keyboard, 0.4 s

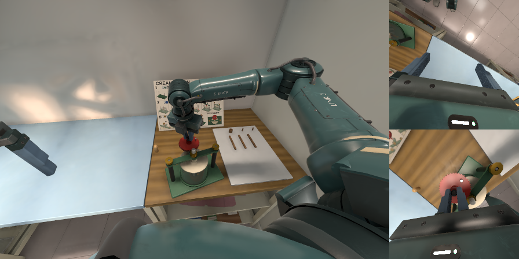R -24 364 374, 8 98 19, 91 0 -41, 14. L -323 208 108, 0 100 0, -91 0 -42, 110. Base. Camera 1410, 0 66 75, 100 0 0

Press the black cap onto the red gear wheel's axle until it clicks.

R> r6 x14
